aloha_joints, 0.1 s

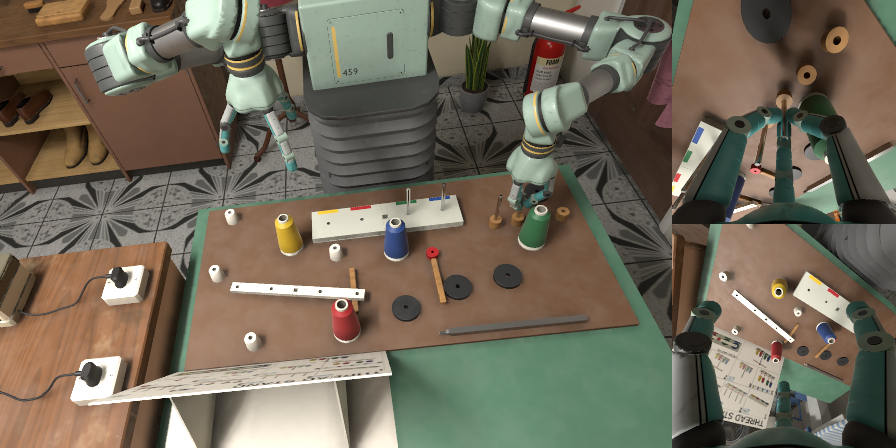R joints 113 44 -77 111 -118 141 109, 401 -208 338, 0 0 -100, 0 100 0, 142, tips 0 -82 147, 71 41 147, -71 41 147. L joints 81 61 -85 123 -130 109 94, 402 291 82, 0 0 -100, 39 92 0, 5, tips 0 11 147, 9 -5 147, -9 -5 148. Torso joints 329. Base. Camera 1073 -63 878, -64 -5 -76, 6 99 -12
[1.416, 1.070, -1.489, 2.151, -2.273, 1.895, 1.644, 0.04, 0.000, 0.011, 0.147, 0.009, -0.005, 0.147, -0.009, -0.005, 0.148, 1.970, 0.765, -1.346, 1.937, -2.058, 2.466, 1.900, 1.00, 0.000, -0.082, 0.147, 0.071, 0.041, 0.147, -0.071, 0.041, 0.147, 0.329, 0.000, 0.000, 0.000]

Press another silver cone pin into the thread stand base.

[1.416, 1.069, -1.490, 2.151, -2.273, 1.895, 1.644, 0.00, 0.000, 0.003, 0.142, -0.001, 0.000, 0.141, 0.000, 0.000, 0.141, 1.970, 0.765, -1.346, 1.937, -2.058, 2.466, 1.900, 1.00, 0.000, -0.082, 0.147, 0.071, 0.041, 0.147, -0.071, 0.041, 0.147, 0.329, 0.000, 0.000, 0.000]
